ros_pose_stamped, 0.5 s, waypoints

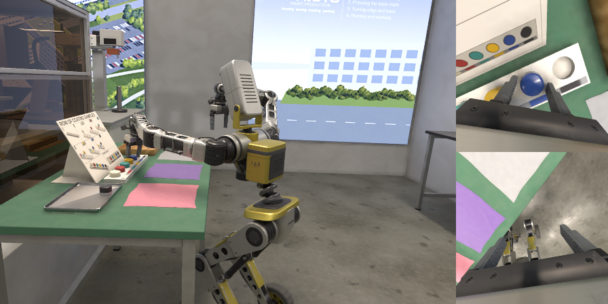R 352 -197 204, 0 0 -100, 0 -100 0, 110. L 646 164 43, 25 1 -97, 2 -100 0, 58. Base. Camera -725 1208 460, 57 -79 -22, -81 -59 5
right_pose: {position: {x: 0.3519, y: -0.1965, z: 0.2042}, orientation: {x: 1.000, y: 0.000, z: 0.000, w: 0.000}}
right_gripper: {position: 0.1100}
left_pose: {position: {x: 0.6462, y: 0.1640, z: 0.0433}, orientation: {x: -0.992, y: -0.008, z: -0.125, w: 0.003}}
left_gripper: {position: 0.0585}
base: {forward: 0.0000, left: 0.0000, turn_left: 0.000}

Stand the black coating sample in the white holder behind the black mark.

right_pose: {position: {x: 0.3519, y: -0.1961, z: 0.2047}, orientation: {x: 1.000, y: 0.000, z: 0.000, w: 0.000}}
left_pose: {position: {x: 0.6226, y: 0.1963, z: 0.0833}, orientation: {x: -0.992, y: -0.008, z: -0.126, w: 0.003}}
base: {forward: -0.0003, left: 0.0001, turn_left: 0.000}
